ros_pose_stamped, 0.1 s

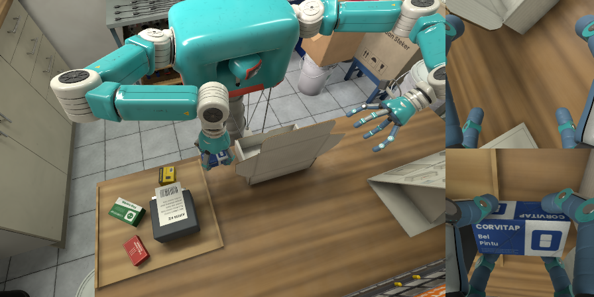R 428 -185 933, 4 -6 -100, 69 73 -2, 54, tips 0 -34 123, 34 0 122, 0 34 122, -34 0 123. L 484 263 950, -1 -74 -67, -100 0 2, 117, tips 0 65 123, 65 0 123, 0 -65 123, -65 0 123. Base. Camera 741 -234 1488, -51 12 -85, 29 96 -4
right_pose: {position: {x: 0.4276, y: -0.1855, z: 0.9334}, orientation: {x: 0.369, y: 0.929, z: -0.022, w: 0.031}}
right_gripper: {position: 0.0542}
right_thumb: {thumb_x: 0.0000, thumb_y: -0.0336, thumb_z: 0.1226}
right_index: {index_x: 0.0337, index_y: 0.0000, index_z: 0.1224}
right_middle: {middle_x: 0.0000, middle_y: 0.0340, middle_z: 0.1224}
right_ring: {ring_x: -0.0341, ring_y: 0.0000, ring_z: 0.1226}
left_pose: {position: {x: 0.4839, y: 0.2628, z: 0.9498}, orientation: {x: 0.650, y: -0.643, z: 0.279, w: 0.292}}
left_gripper: {position: 0.1172}
left_thumb: {thumb_x: 0.0000, thumb_y: 0.0653, thumb_z: 0.1229}
left_index: {index_x: 0.0653, index_y: 0.0000, index_z: 0.1231}
left_middle: {middle_x: 0.0000, middle_y: -0.0654, middle_z: 0.1234}
left_ring: {ring_x: -0.0651, ring_y: 0.0000, ring_z: 0.1230}
base: {forward: 0.0000, left: 0.0000, turn_left: 0.000}

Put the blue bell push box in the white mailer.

right_pose: {position: {x: 0.4266, y: -0.1233, z: 0.9310}, orientation: {x: 0.372, y: 0.927, z: -0.022, w: 0.030}}
right_gripper: {position: 0.0392}
right_thumb: {thumb_x: 0.0000, thumb_y: -0.0225, thumb_z: 0.1194}
right_index: {index_x: 0.0179, index_y: 0.0000, index_z: 0.1180}
right_middle: {middle_x: 0.0000, middle_y: 0.0181, middle_z: 0.1181}
right_ring: {ring_x: -0.0182, ring_y: 0.0000, ring_z: 0.1182}
left_pose: {position: {x: 0.4837, y: 0.2630, z: 0.9500}, orientation: {x: 0.650, y: -0.643, z: 0.279, w: 0.292}}
left_gripper: {position: 0.1180}
left_index: {index_x: 0.0654, index_y: 0.0000, index_z: 0.1231}
left_middle: {middle_x: 0.0000, middle_y: -0.0662, middle_z: 0.1233}
left_ring: {ring_x: -0.0653, ring_y: 0.0000, ring_z: 0.1229}
base: {forward: 0.0001, left: 0.0000, turn_left: 0.000}
